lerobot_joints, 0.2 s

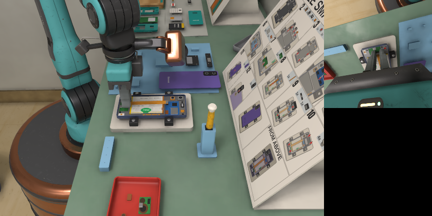R joints 34 -20 124 0 76 -55, 378 -217 899, 0 0 -100, -35 94 0, 11. Camera 679 -702 1364, -30 69 -66, 93 37 -3
{"j1.pos": 34.3, "j2.pos": -19.7, "j3.pos": 124.1, "j4.pos": 0.0, "j5.pos": 75.8, "j6.pos": -55.0, "grip.pos": 10}

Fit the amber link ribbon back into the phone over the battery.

{"j1.pos": 34.3, "j2.pos": -19.7, "j3.pos": 124.1, "j4.pos": 0.0, "j5.pos": 75.7, "j6.pos": -54.9, "grip.pos": 24}
